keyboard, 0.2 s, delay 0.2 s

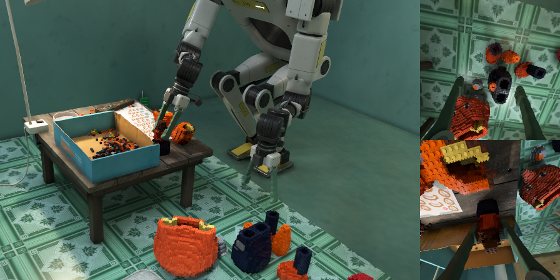R -124 643 1360, -34 91 -25, 59 0 -80, 48. L 243 760 1199, 0 100 0, 64 0 -77, 124. Camera 1017, 4 43 90, 100 -9 0

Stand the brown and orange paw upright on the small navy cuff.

R> f2 w1 x3
